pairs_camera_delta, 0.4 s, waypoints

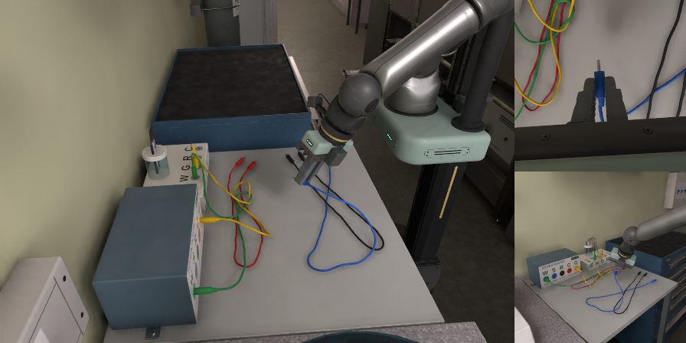R 103 15 848, -40 72 57, 76 -9 64, 10. Camera 587, -3 -82 -57

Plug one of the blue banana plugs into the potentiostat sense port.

position x=-86 y=+69 z=-98 rotation rx=-9.4 ry=-23.1 rz=-6.2 grip=-10
